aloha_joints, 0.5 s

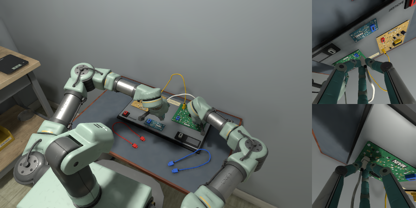R joints 88 30 -94 88 -148 87 135, 668 -171 912, 51 -8 -86, 12 99 -2, 7, tips 0 -14 150, 6 8 147, -6 8 147. L joints 104 16 -98 107 -141 101 149, 551 15 1009, 52 1 -85, 4 100 4, 6, tips 0 11 148, 7 -9 146, -6 -9 145. Torso joints 336. Base. Camera -90 -226 1744, 65 28 -71, 40 -92 1
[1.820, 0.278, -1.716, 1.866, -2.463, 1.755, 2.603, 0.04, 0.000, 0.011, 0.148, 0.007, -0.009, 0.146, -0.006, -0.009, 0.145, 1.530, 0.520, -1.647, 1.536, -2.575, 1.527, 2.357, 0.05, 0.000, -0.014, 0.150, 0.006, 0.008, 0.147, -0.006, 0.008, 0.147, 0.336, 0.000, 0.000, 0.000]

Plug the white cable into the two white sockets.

[1.820, 0.278, -1.715, 1.868, -2.464, 1.756, 2.605, 0.21, 0.000, -0.027, 0.116, -0.006, 0.019, 0.128, 0.008, 0.019, 0.127, 1.528, 0.524, -1.646, 1.538, -2.575, 1.524, 2.357, 0.17, 0.000, -0.025, 0.148, 0.019, 0.012, 0.146, -0.019, 0.012, 0.146, 0.336, 0.000, 0.000, -0.001]
